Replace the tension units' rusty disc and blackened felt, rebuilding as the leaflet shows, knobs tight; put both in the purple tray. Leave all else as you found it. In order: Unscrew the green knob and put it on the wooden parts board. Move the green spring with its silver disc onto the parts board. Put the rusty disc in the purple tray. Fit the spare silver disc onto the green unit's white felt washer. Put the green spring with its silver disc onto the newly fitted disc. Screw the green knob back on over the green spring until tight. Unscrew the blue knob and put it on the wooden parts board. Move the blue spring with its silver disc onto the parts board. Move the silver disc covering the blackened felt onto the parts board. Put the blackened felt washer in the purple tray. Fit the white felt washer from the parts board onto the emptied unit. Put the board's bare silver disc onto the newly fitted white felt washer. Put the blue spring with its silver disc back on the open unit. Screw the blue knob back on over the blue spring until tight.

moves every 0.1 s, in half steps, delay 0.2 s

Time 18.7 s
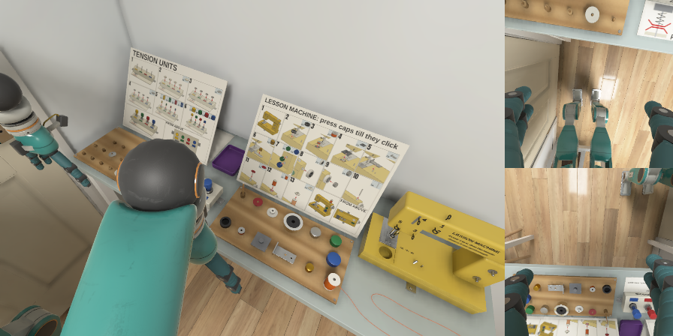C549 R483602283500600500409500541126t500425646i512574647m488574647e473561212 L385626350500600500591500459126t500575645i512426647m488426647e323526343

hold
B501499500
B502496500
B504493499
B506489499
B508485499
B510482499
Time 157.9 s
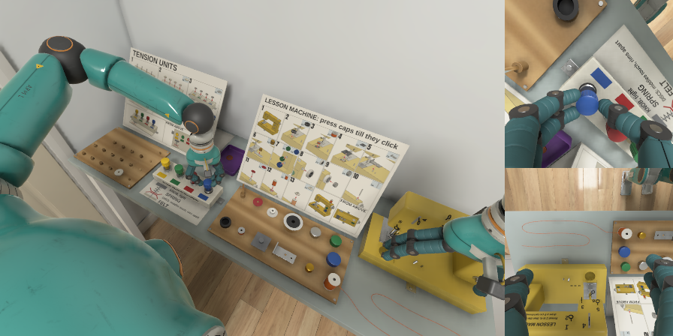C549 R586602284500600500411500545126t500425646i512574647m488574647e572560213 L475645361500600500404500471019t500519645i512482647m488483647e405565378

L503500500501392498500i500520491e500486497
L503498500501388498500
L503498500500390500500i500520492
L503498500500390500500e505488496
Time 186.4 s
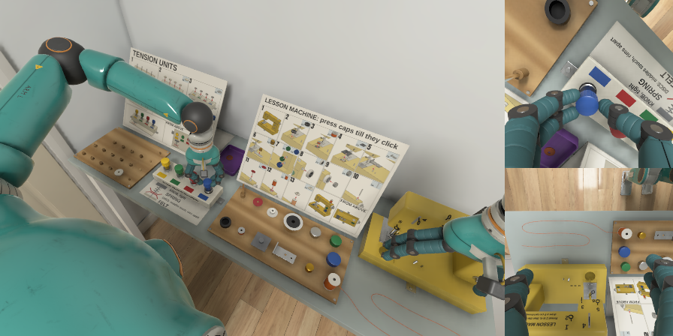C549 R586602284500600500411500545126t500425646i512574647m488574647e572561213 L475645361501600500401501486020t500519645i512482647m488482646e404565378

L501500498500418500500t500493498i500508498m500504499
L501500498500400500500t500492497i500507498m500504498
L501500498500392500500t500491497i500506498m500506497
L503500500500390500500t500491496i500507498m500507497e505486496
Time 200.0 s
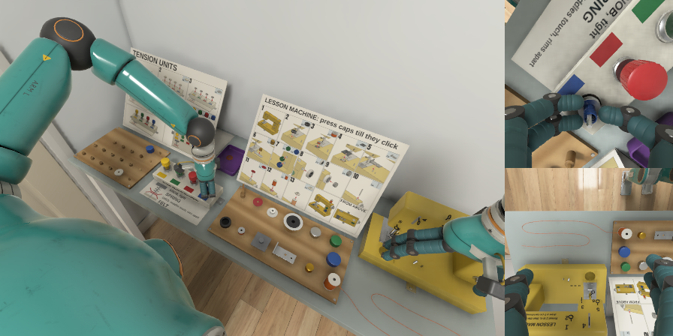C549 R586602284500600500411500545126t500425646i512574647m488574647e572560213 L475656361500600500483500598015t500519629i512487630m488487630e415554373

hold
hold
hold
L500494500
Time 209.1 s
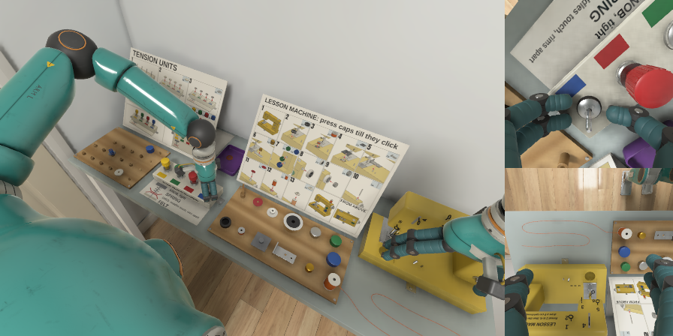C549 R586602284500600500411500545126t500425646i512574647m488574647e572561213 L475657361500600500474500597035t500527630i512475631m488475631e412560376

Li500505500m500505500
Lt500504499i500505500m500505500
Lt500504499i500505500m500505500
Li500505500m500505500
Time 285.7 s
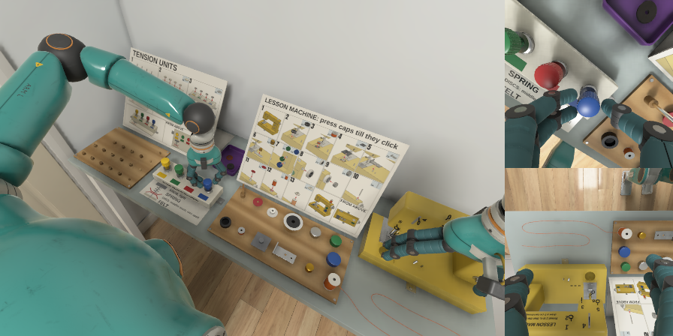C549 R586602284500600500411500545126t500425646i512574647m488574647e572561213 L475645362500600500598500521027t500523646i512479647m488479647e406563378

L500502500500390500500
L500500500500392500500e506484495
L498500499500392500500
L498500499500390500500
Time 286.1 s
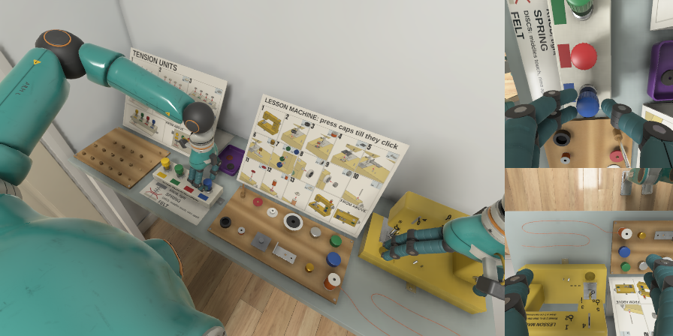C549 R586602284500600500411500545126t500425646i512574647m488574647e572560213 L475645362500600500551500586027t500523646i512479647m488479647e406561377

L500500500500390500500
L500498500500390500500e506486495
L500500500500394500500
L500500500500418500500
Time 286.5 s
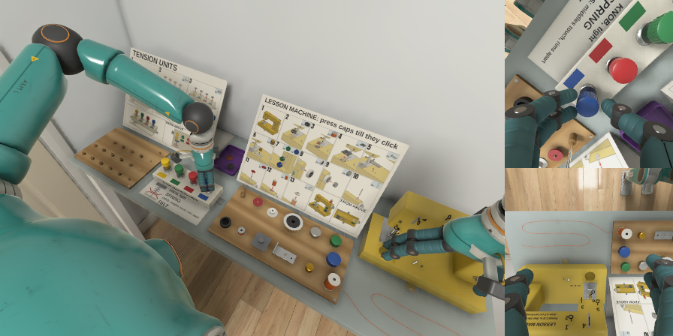C549 R586602284500600500411500545126t500425646i512574647m488574647e572561213 L475645362500600500472500596027t500523646i512479647m488479647e407558376

L500498500500444500500
L498500499499472502500
hold
L500500500500500500500
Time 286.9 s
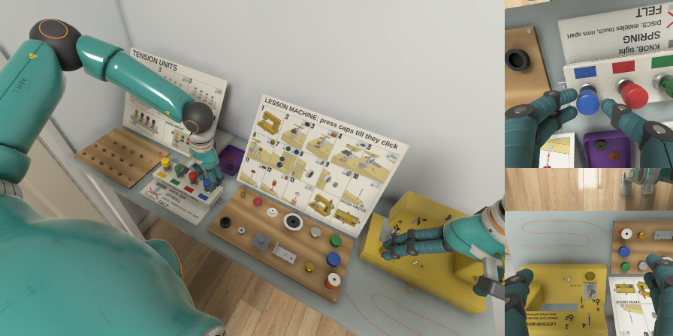C549 R586602284500600500411500545126t500425646i512574647m488574647e572561213 L475645362500600500422500562027t500523646i512479647m488479647e408556375

hold
Lt500494500i500505500m500505500
L500500500500502500500i500506500m500506500
L500500500500504500500t500493500i500506500
L502500501500510500500t500498499i500506499
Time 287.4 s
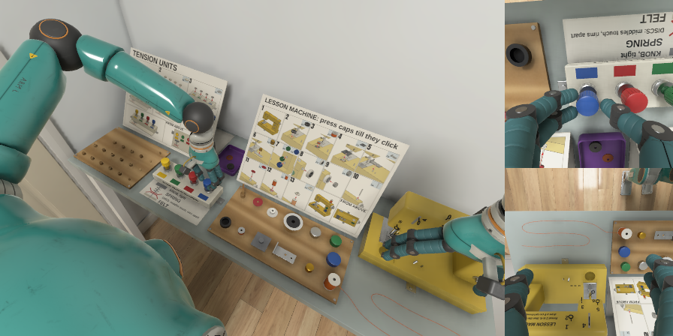C549 R586602284500600500411500545126t500425646i512574647m488574647e572561213 L475645361500600500419500559023t500520646i512481647m488481647e408556375

L500502500500520500500t500495498i500503499m500503499
L500502500500538500500t500490496i500506497m500507497
L499500502500558500500t500485494i500510496m500510496e497500500
L502500501500580500500t500485494m500510496
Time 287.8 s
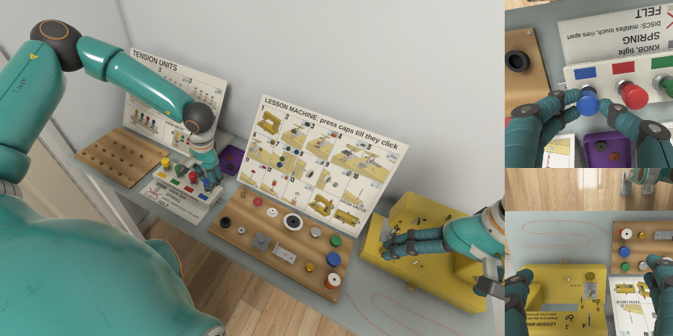C549 R586602284500600500411500545126t500425646i512574647m488574647e572561213 L475645361500600500427500568019t500519646i512483647m488483647e408556375

L502500501500598500500i500511496
L500500500500606500500
L500500500500606500500
L500500500500604500500e498510503
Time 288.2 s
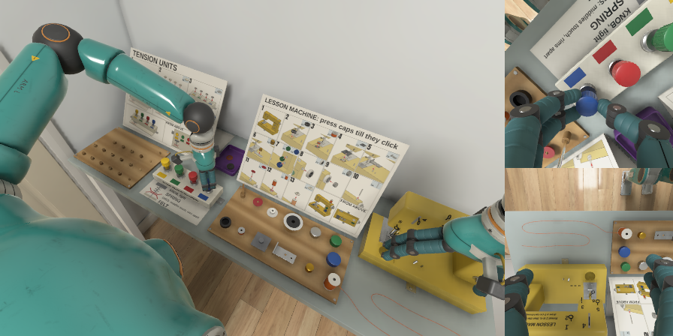C549 R586602284500600500411500545126t500425646i512574647m488574647e572560213 L475645362500600500481500598017t500517646i512484647m488484646e407558376

L500500500498606499500
L500498500500606500500
L498500499500606500500e499506502
L498500499500606500500
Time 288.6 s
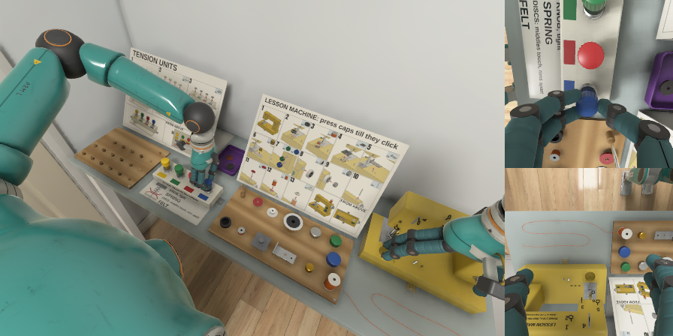C549 R586602284500600500411500545126t500425646i512574647m488574647e572561213 L476645362500600500556500583017t500517646i512484646m488484646e406561377

L498500499500606500500
L497500500500606500500
L497500500500606500500e496506502
L497500500500606500500
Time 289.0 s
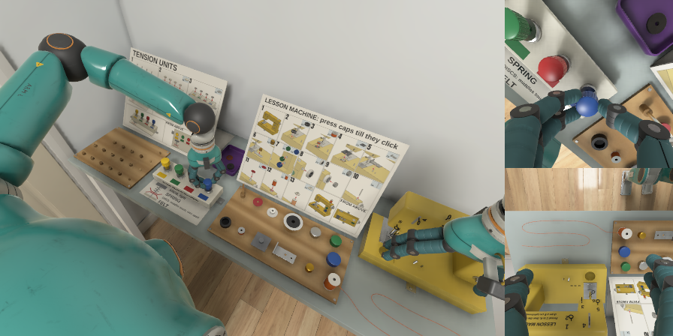C549 R586602284500600500411500545126t500425646i512574647m488574647e572561213 L476645362500600500598500518017t500517646i512484646m488484646e406563378

L497500500500606500500
L497500500500606500500e496506502
L497500500500608500500
L499500502500606500500
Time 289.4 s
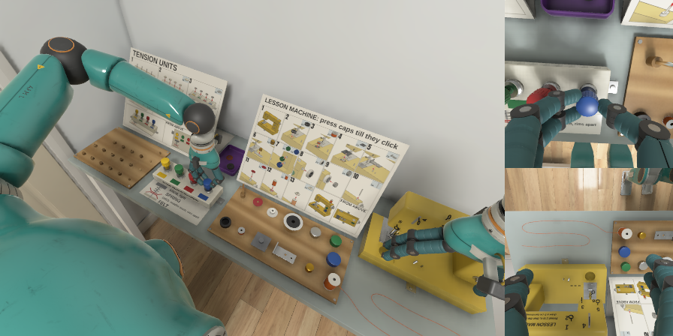C549 R586602284500600500411500545126t500425646i512574647m488574647e572561213 L476645361500600500587500451016t500518646i512484646m488484646e406565378

L498500503500604500500e497504500
L498500503500606500500
L499500502500606500500
L499500502500606500500
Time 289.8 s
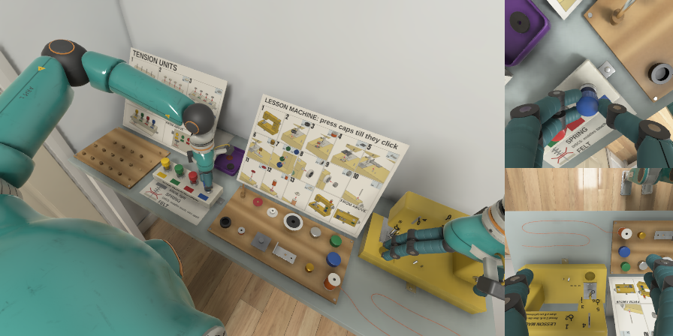C549 R586602284500600500411500545126t500425646i512574647m488574647e572561213 L475645361500600500516500401017t500518646i512484646m488485646e405566379

L499500502500606500500e496506502
L499500502500606500500
L499500502500606500500
L499500502500608500500e500502500
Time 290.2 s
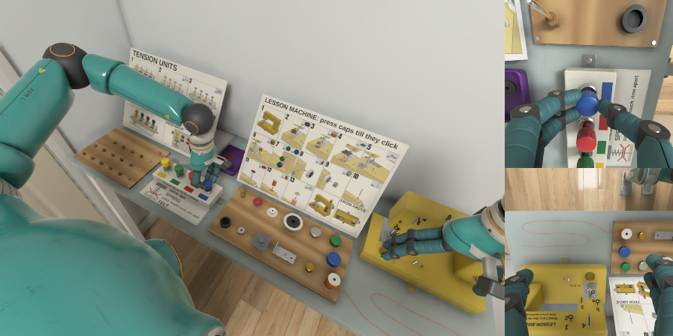C549 R586602284500600500411500545126t500425646i512574647m488574647e572561213 L475646361500600500441500419016t500518646i512484646m488485646e404568379

L499500502500602500500
L499500502500578500500
L499500502499552502500
L500500500499526502500
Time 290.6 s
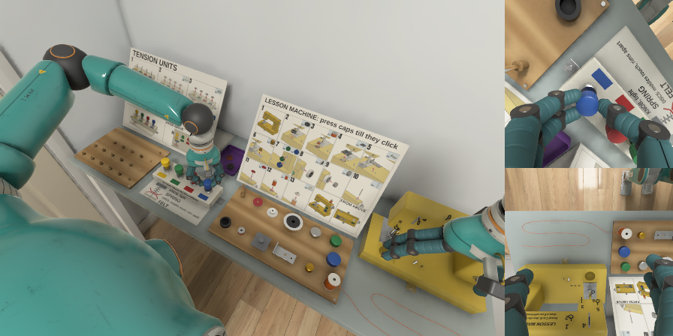C549 R586602284500600500411500545126t500425646i512574647m488574647e572561213 L475646361500600500402500482016t500517646i512484646m488485646e404569379

L500500500500508500500
hold
hold
Lt500493498i500505499m500505499
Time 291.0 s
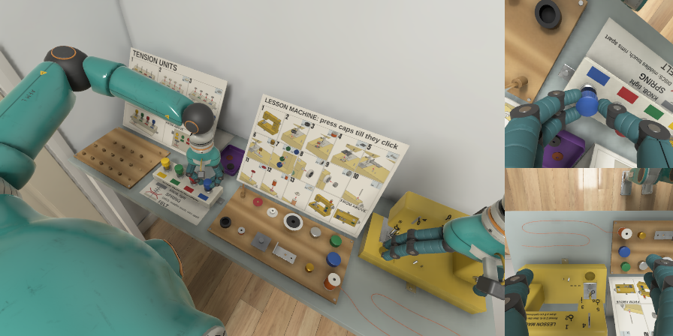C549 R586602284500600500411500545126t500425646i512574647m488574647e572561213 L475646361500600500400500499016t500517645i512484646m488484646e404570379

L500500500500494500500t500501500i500501500m500501500
L500500500500484500500t500502500i500499500m500499500
L500500500500468500500t500502500i500497500m500497500
L500500500500436500500t500503500i500496500m500496500e501492498
L500500500500406500500
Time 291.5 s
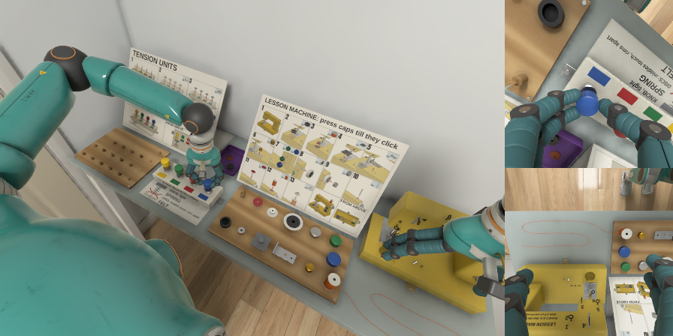C549 R586602284500600500411500545126t500425646i512574647m488574647e572561213 L475645361500600500400500493020t500519646i512483647m488483647e404570379

L500500500500394500500
L501502498500390500500e504490498
L503500500502390501500m500499500
L502498501502392501500
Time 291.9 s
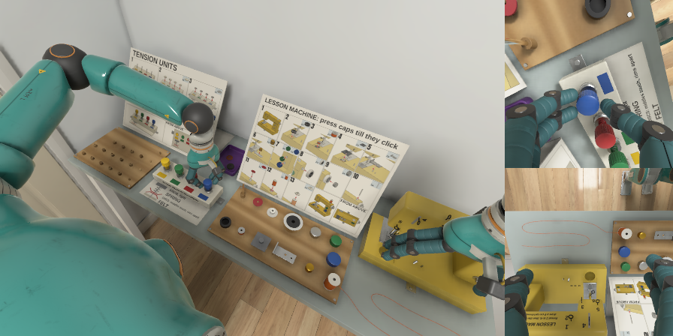C549 R586602284500600500411500545126t500425646i512574647m488574647e572561213 L475645361500600500423500437026t500522646i512479647m488480647e404569379

L500500500500392500500
L500500500500390500500
L500500500500390500500e504492498
L502500501500390500500
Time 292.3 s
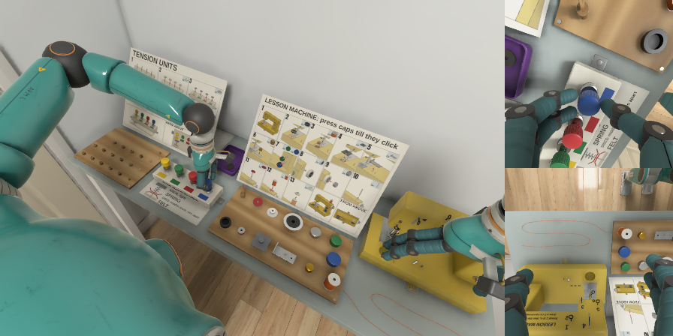C549 R586602284500600500411500545126t500425646i512574647m488574647e572561213 L475645361500600500493500400027t500522646i512479647m488479647e405567379

L500500500500390500500
L500498500500392500500e502486497
L500500500500390500500
L500500503502390501500
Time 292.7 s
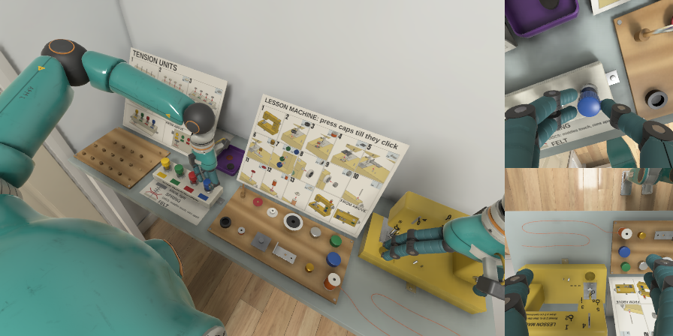C549 R586602284500600500411500545126t500425646i512574647m488574647e572561213 L475646361500600500568500427027t500522646i512479647m488479647e405566378

L502500501502390501500
L500500500500390500500e502488497
L498500499500390500500
L499498502500390500500
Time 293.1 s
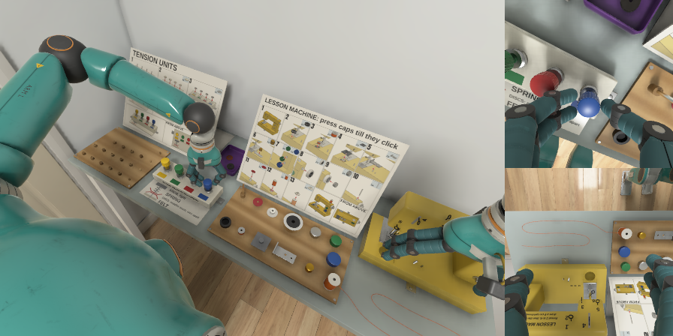C549 R586602284500600500411500545126t500425646i512574647m488574647e572561213 L476645362500600500600500501027t500522646i512479647m488479647e406564378

L499500502500390500500
L499500502500392500500e506484495
L500500500500392500500
L500500500500390500500
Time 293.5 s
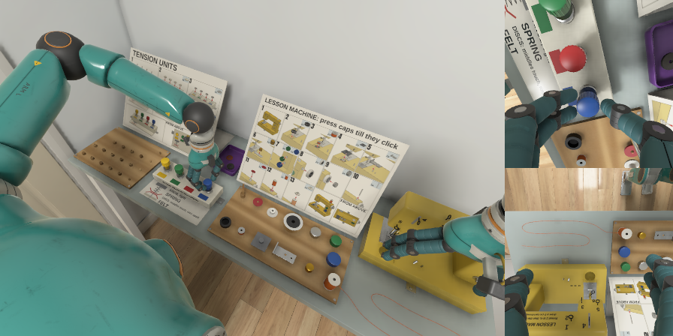C549 R586602284500600500411500545126t500425646i512574647m488574647e572561213 L475645362500600500567500574027t500522646i512479647m488479647e406562377

L498500499500390500500
L498500499499390502500
L500500500499392502500e509486494
L500500500502394501500
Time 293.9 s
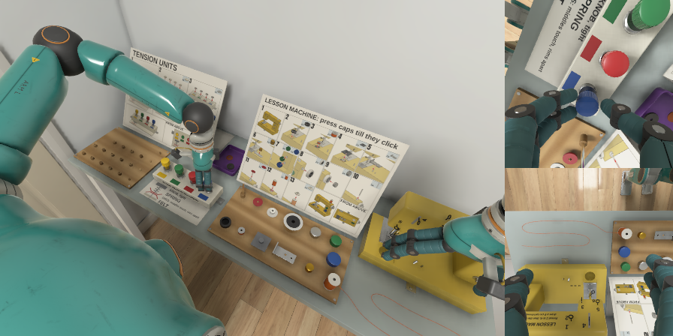C549 R586602284500600500411500545126t500425646i512574647m488574647e572561213 L475646362501600500492500600027t500522646i512479647m488479647e406559376

L501500498500416500500
L500500500500446500500
L499500502500472500500
hold
